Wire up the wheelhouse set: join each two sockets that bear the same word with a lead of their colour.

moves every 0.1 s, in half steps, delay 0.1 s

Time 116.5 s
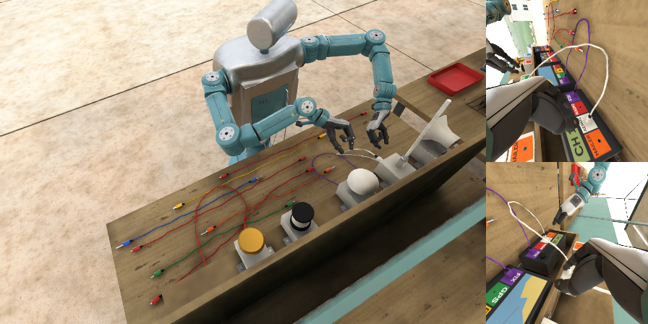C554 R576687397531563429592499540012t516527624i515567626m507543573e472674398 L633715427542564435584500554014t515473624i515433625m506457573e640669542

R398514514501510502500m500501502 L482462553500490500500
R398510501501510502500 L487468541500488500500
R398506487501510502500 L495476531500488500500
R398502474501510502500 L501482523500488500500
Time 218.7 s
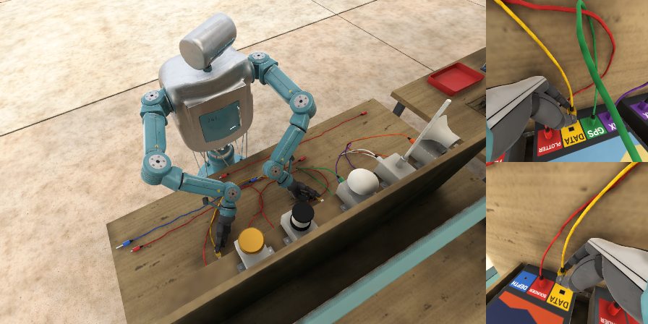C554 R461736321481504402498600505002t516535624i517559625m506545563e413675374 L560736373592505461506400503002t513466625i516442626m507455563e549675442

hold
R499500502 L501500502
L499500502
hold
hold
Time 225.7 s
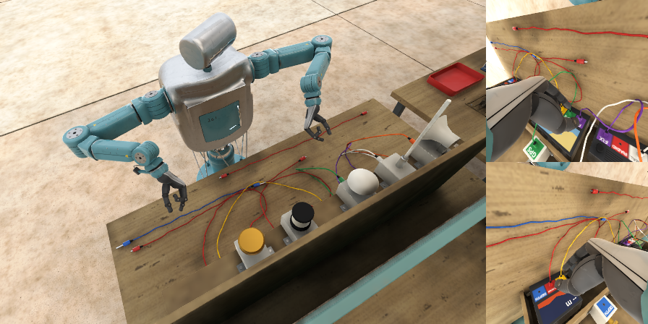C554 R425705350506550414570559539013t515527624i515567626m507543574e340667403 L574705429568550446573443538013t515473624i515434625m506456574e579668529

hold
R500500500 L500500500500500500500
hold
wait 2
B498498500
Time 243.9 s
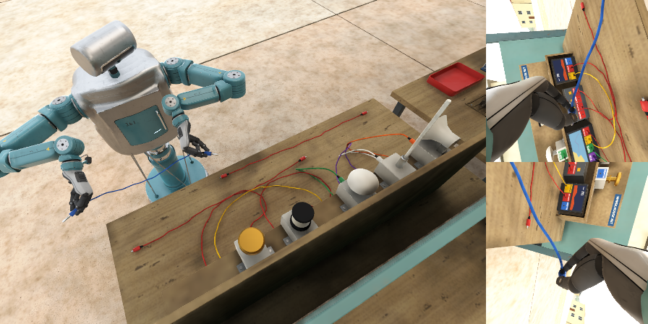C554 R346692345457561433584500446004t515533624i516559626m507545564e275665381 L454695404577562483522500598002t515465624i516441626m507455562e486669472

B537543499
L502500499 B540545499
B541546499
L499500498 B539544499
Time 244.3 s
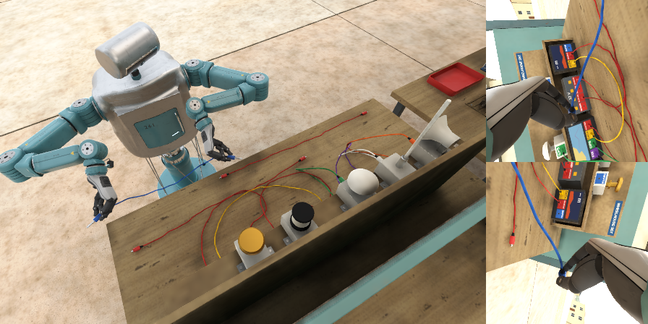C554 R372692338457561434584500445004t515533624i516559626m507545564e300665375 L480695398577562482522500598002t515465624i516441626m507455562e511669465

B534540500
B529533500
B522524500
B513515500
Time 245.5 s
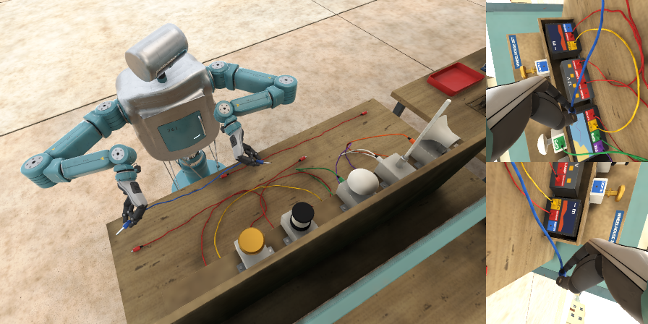C554 R392692333457561434584500445004t515533624i516559626m507545564e321665370 L500695393577562482522500598002t515465624i516441626m507455562e532669460

hold
hold
hold
R506506498502496499500 L496498493500504500500
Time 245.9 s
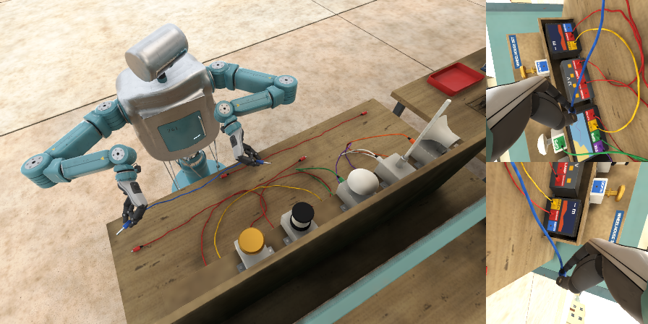C554 R393692333457561434584500445004t515533624i516559626m507545564e321665370 L501695392577562482522500598002t515465624i516441626m507455562e532669460

R512512497502488499500 L492494486500508500500
R519522494504480499500 L484490474500516500500
R527530492506472498500 L476486461500522500500
R532536488508466498500 L472484454500526500500
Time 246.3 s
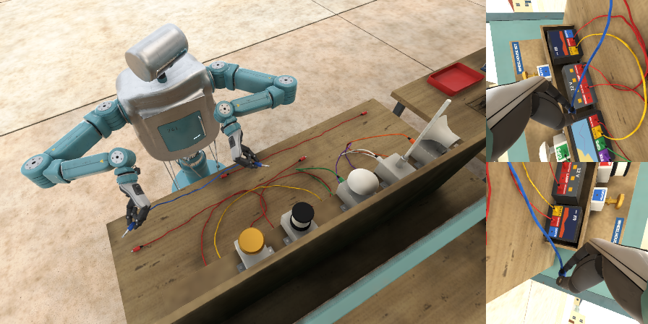C554 R397697332466563430590501457004t515533624i516559626m507545564e319667371 L497693387574562475532500595002t515465624i516441626m507455562e531668459

R534538488510464497500t501508498i501492497 L471484452501528502500
R534538488512464497500t501509498i502491497 L472484454501528502500
R534538488512464497500t501511497i502489496m500500499 L473484452500528500500
R535538485512466497500t501513496i502488496 L471484450500530500500
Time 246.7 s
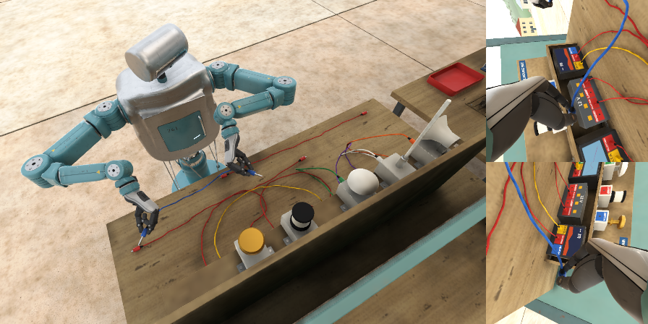C554 R405705330486569429598501482003t515533624i516558625m507545563e316670373 L491690376568562461551500586002t515465624i516441626m507455562e530667456

R535538485510466497500t502514496i502486495 L471482450500530500500
R538538487510464499500t502512496i502488496 L470482448500528500500e491488484
R540540486508464500500t501510497i501489496 L469482446499528502500
R541544484506464500500t501506498i501493498e521502487 L471482446499528502500
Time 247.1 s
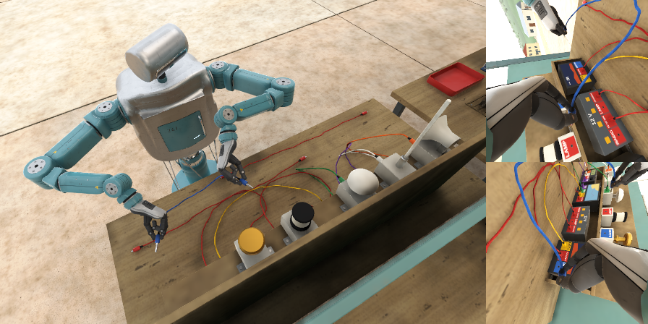C554 R414713327504574433600501508003t515534624i516558625m507545563e318672371 L484686364558563447568500574002t515465624i516441626m507455562e528665452

R541544484506464500500e530500483 L473484445500528500500
R542542479502466499500t501507498e534502481 L477488442500528500500
R541544471498468499500t501509498i502491497 L481494437500526500500
R544544460493470496500t501507499i501493498 L492500431500524500500
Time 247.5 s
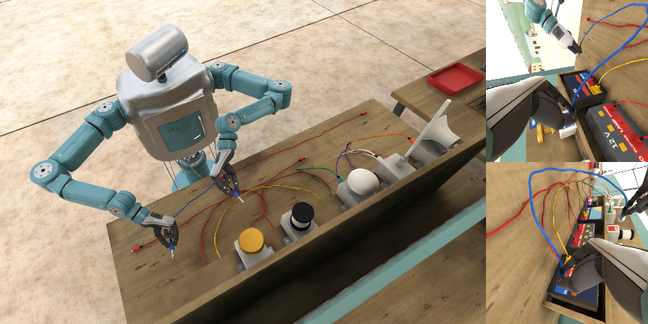C554 R423723322521575438595501532003t516533624i516559626m507545563e326673368 L479683351546563437581500559002t515465624i516441626m507455562e524664447

R544548451490472495500m500500501 L504510430501520502500
R542546446488478493500t501508498i501492498 L512516428499516502500
R538542447488484493500t501507498i501493498 L514518433498514501500
R528530460490488495500i501492497 L510514451499510498500
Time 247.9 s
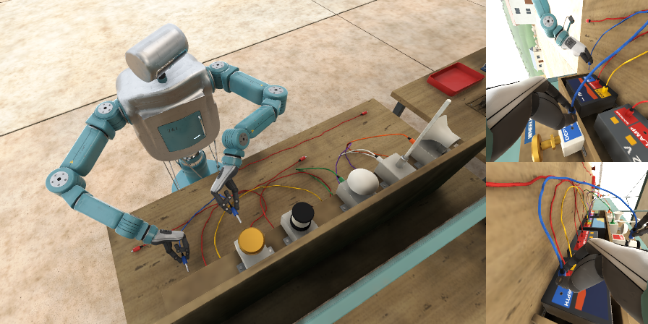C554 R433732311534570437588500547003t516533624i516559626m507545563e337682364 L480686336537563432588501548002t515465624i516441626m507455562e518667440

R518520476493492496500t500509497i501490496 L507508469
R509508489t500508497i501492497m500500499 L504502484500502500500
Rt500507498i501493498
R500500500498500501500
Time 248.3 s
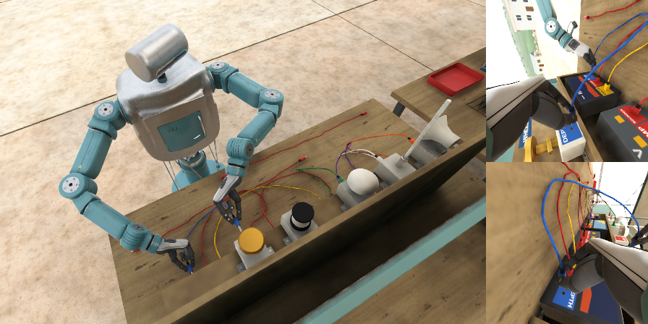C554 R436735308537567436587499550004t515533624i516558625m507545563e341687364 L481687332535563431589500546002t515465624i516441626m507455562e516667438

Rm500500501
Ri501493498
hold
L498500501
R498500501
L498500501
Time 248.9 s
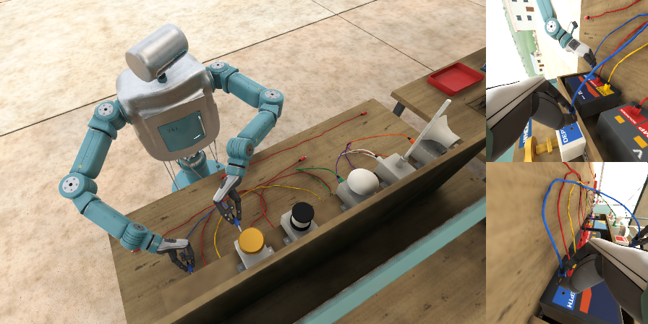C554 R436735308537567435587500550004t515533624i516559625m507545564e340687364 L481687332535563431589500546002t515465624i516441626m507455562e516667438

hold
hold
R504500493 L503500495
R506500486502502501500 L507500488
R511500480502504501500 L509500481502502501500
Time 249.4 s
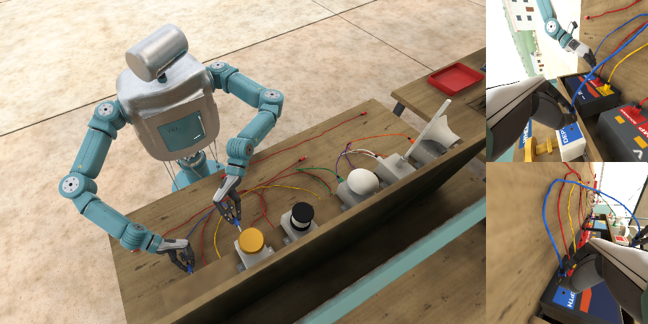C554 R436735307537567436587500550004t515533624i516559625m507545564e342687364 L481687331536563431589500546002t515465624i516441626m507455562e515667437

R512498478 L511500480
R511498480500502500500 L509498481
R508500483 L509500483
R506500486 L509500487
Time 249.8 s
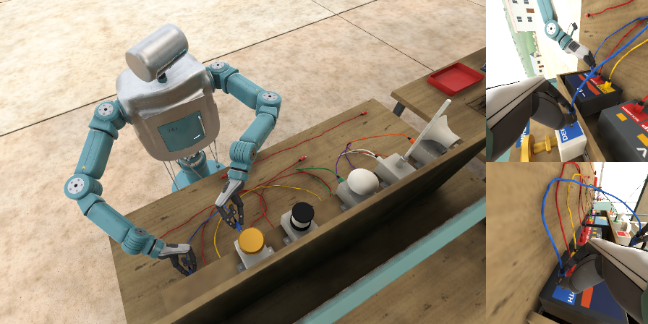C554 R438735303536568435588500548004t515533624i516559625m507545564e347688364 L483687327534564432589500545002t515465624i516441626m507455562e512667435

R505500490 L505500490
R503500495 L503500495
hold
hold
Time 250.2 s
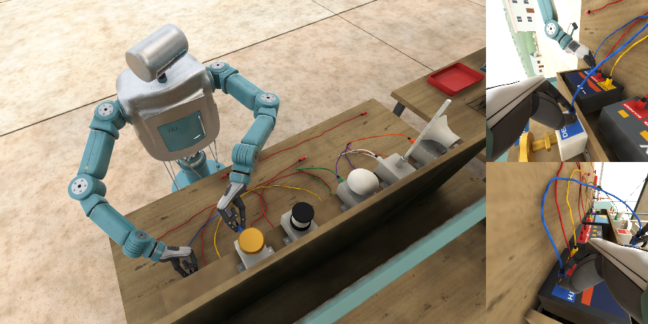C554 R439735301536568435588500548004t515533624i516559625m507545564e348688363 L484687325535564432589500545002t515465624i516441626m507455562e512667434

hold
R502500493t501511497i502489497 L504500493t503476491i505526489m500500501
R506500486t502515495i503485495 L509500487t504469485i507533483
R508500483m500500499 L508500485t504468485i507533483
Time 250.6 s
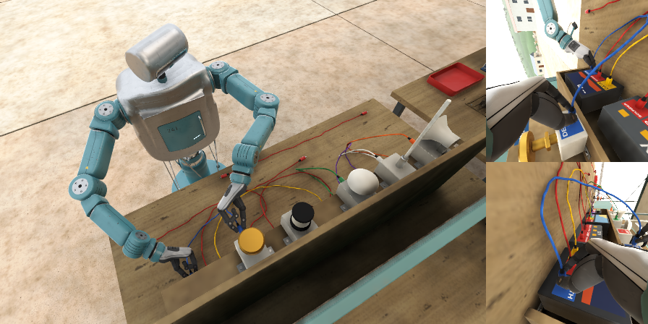C554 R439735300536568436588500548003t516534624i517558626m507545564e350689363 L485687324534564432589500545002t515465624i516441626m507455563e511668433

R508498483t501518494i502482493 L510500485
R507500481t501521492i502479490 L510502485500502500500
R507500481500498500500t502524491i504476489 L510502485500504500500
R508500477500496500500t502527488i505473487 L513502481499504498500
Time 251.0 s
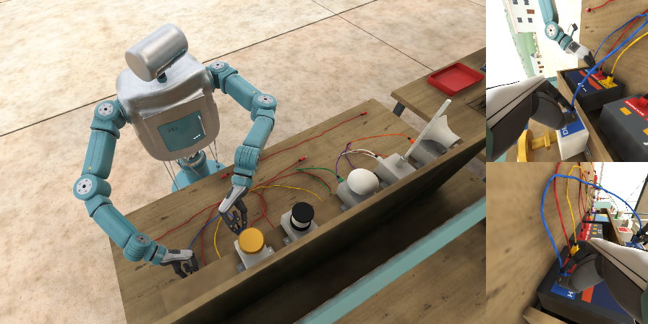C554 R441735298536568436587500549002t517534624i516558625m507545563e354689363 L486687322533565431590500544001t517464624i516441626m507455563e508668431

R507500475498494501500t502530486i506471485 L515502479499504498500
R507500473498494501500t502531485i506470484 L517502478500506500500
R505500475498496499500i506469484 L518502482500506500500
R503500480499498498500t501530486 L514502485
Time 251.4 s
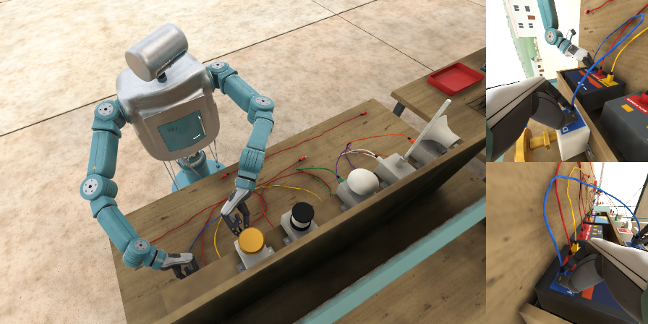C554 R442735295539568438585500553001t518536623i516558625m507545563e360690364 L487687320530565430592500539001t518464624i516441626m507455563e506668429

hold
hold
R503500489498506501500t500522491i505475489 L507504489498494499500t501476490i505526489
R503502495498510501500t500508497i502491497 L502504493498490499500t500491497i502509497e508490506
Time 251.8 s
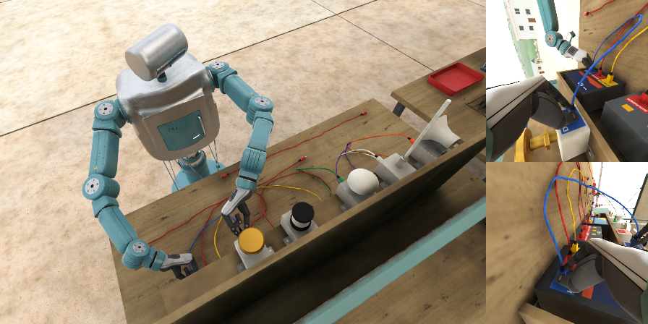C554 R442735296539568438585500553001t518536623i516559625m507545563e360690364 L487687320531564430592500540001t518464624i516441626m507455563e506668430

R503502497498510499500t500499500i500501500 L501502496498490501500t500501500i500499500
R501502498499508498500 L499502496500492500500t500501500i500499500
R502502499500506500500t500499500i499502500 L499502498t500501500i499498500
R500500500t500498500i500502500e495490497 L500500500500498500500t500501500i499498500
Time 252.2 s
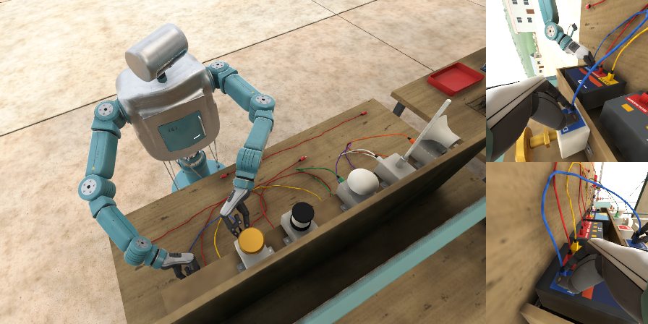C554 R442735295535568436588500548005t518533624i516561626m507545563e356689363 L487687320535564432589500545005t518467624i516439626m507455563e507666430

Rt500495500i500506500m500500502 L500500500t499505500i499495500m500501502
Rt499494500 Lt498507500i500494500m500499504
Rt498496501m499499507 Lt498505500i500496500m500501506
Rm499500506 Lt498502500m500501504
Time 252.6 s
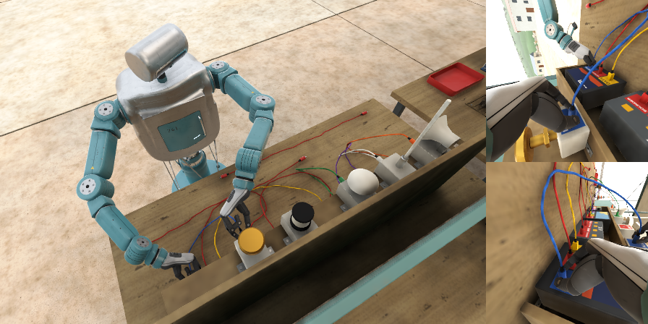C554 R442735295535568435588500548013t517528624i516566626m507544566e356688363 L487687320535564432589500545014t517473624i515433626m507455567e507666430

R501498502 L499498502i500500499m500503505
R496492507t499500500m500501503 L496494507t499500500m500501504
R490484515i499499500m500500502 L492488517
R479472527m500500502 L486482536500498500500m500500502
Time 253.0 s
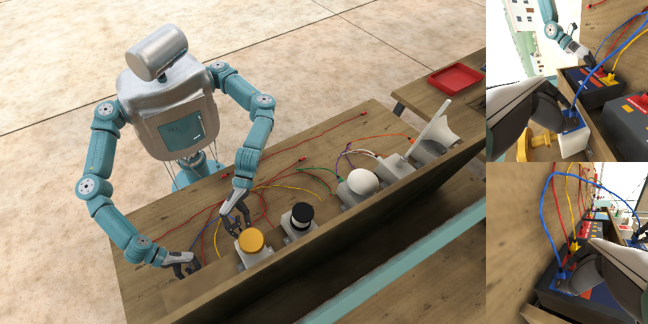C554 R441733297535568435588500548013t516527625i516567626m506545571e353687363 L486686322535564432589500545013t516473624i515433625m507457572e508666432

R470460540500502500500m500500502 L477480555500496500500m499499502
R457452550500506500500 L469488572500494500500
R448450555500508500500e412444512 L466498583500492500500
R441448555500510500500m500499501 L465506592500490500500
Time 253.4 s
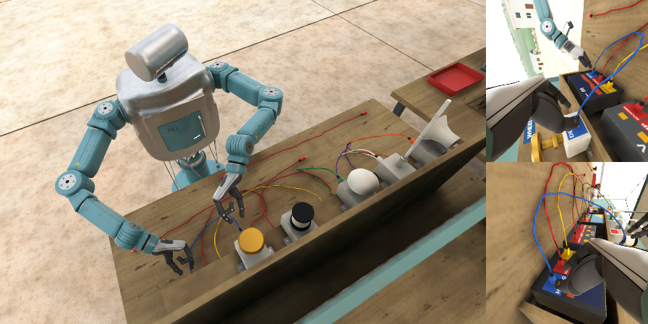C554 R432724307532567433590500544013t516527625i515566626m506545573e337678364 L480683336538564433587500549013t516473624i515433625m506457574e518664440

R440448558500510500500 L462510597501488502500i500501500e535494540
R440450558500510500500m500499501 L462514597502488501500e530494537
R441454553502512499500 L468516595502486499500
R447462545502516499500 L484518588500482500500
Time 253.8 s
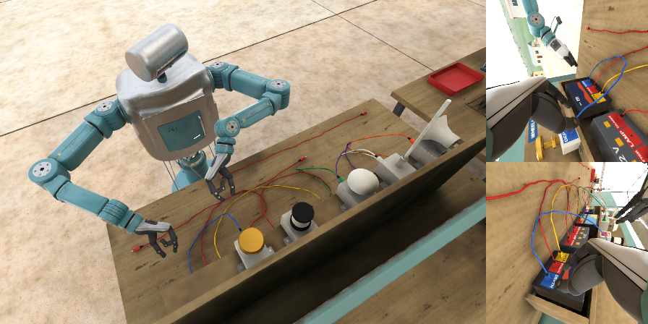C554 R419713318527567431593500537013t516527625i515566626m506543574e320670370 L473686357544564437582500557013t516473624i515433625m506457574e524663448

R453472537500520500500 L504520582500478500500
R460484527501526502500 L530524572502474499500
R465496517501532502500 L552528564502468499500
R469506509498534501500 L569530557502464499500
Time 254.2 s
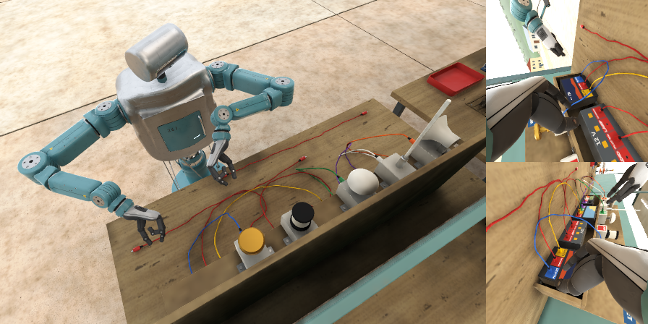C554 R409709324513567427598501519013t516527625i515566626m506543574e312669376 L479691373555563446570500571013t516473624i515434625m506457574e529666455

R473506506498534501500 L574530553500462500500
R473508506498536501500 L577528550500462500500e521508544
R472508504498536501500 L579528549502462499500
R474508504498536501500 L583530546501462498500
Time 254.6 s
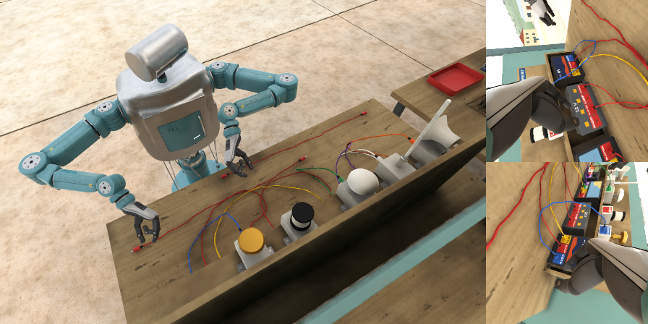C554 R402711325494566425600502493013t516527625i515566626m506543574e311672376 L496697385568563463548500588013t516473624i515434625m506457574e534668465

R474508504498536501500 L583532546501462498500
R474508504498536501500 L583530546500462500500
R472508504498534501500 L583528548500464500500
R470508505498534501500e514500490 L582528551499464498500e512508553
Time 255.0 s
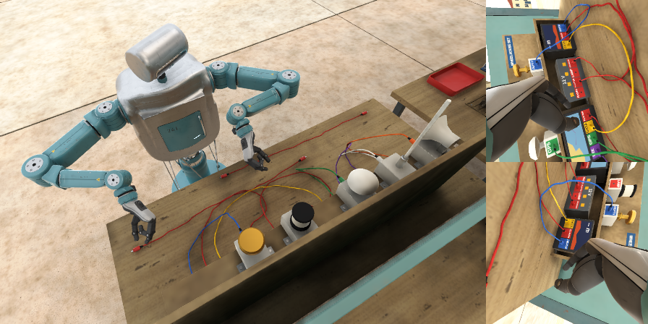C554 R396712326475565428595501468013t516527625i515566626m506543574e313673375 L514703396576563483522500597013t516473624i515434625m506457574e537672475

R472508504498534501500 L581530553501464498500e511504551
R471508502498532501500 L579530556502466499500
R470510505499532502500 L580532560500466500500
R472508504499532502500 L579530562499466498500
